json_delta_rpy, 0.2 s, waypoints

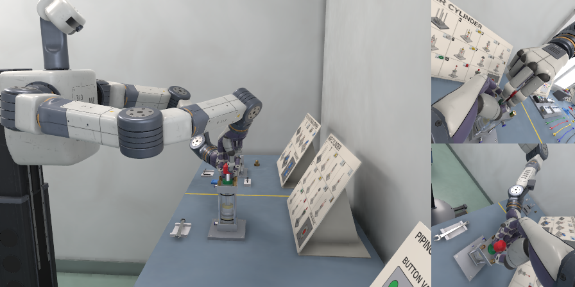R 560 3 210, 0 0 -100, -39 92 0, 35, tips 15 22 124, 24 72 126, 7 71 126, -10 40 66, -21 39 59. L 561 13 179, 0 -95 -31, -100 0 0, 2, tips 17 -35 124, 17 -59 125, 7 -45 62, -10 -43 56, -22 -42 51. Base. Camera 644 -1139 517, -10 97 -20, 99 10 -1

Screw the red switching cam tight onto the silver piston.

{"right": {"position": {"x": -0.3, "y": -1.2, "z": 0.3}, "rotation": {"roll": 0.2, "pitch": 0.1, "yaw": 0.1}, "grip": 0.33, "thumb": {"thumb_x": 0.1, "thumb_y": 2.5, "thumb_z": 0.0}, "index": {"index_x": 0.0, "index_y": -3.1, "index_z": 0.0}, "middle": {"middle_x": 0.0, "middle_y": -3.0, "middle_z": 0.0}, "ring": {"ring_x": -0.1, "ring_y": 0.0, "ring_z": -0.1}, "little": {"little_x": 0.3, "little_y": 0.0, "little_z": 0.0}}, "left": {"position": {"x": -0.3, "y": -1.3, "z": 0.2}, "grip": 0.00, "thumb": {"thumb_x": 3.8, "thumb_y": -26.6, "thumb_z": -11.0}, "index": {"index_x": 4.7, "index_y": 26.8, "index_z": -12.7}, "middle": {"middle_x": 0.0, "middle_y": -0.1, "middle_z": 0.0}, "ring": {"ring_x": -0.1, "ring_y": -0.3, "ring_z": 0.0}, "little": {"little_x": 0.4, "little_y": 0.0, "little_z": -0.1}}}
